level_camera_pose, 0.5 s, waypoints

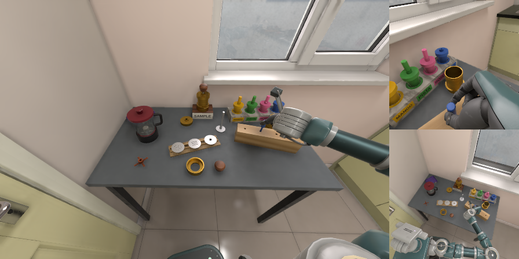R 315 382 438, -24 77 59, 93 0 37, 4, tips 15 32 124, 16 58 125, 7 44 69, -10 41 61, -21 40 56. Base. Head -13 44. Camera 515, 0 70 72, 100 0 0
R579595360476577559593500537004t500500500i500500500m500500500r500500500l500500500 B500500500 E500500

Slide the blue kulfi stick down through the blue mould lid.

R583579364477577559594500535000t501504499i501496499m500500495r500501496l500501497
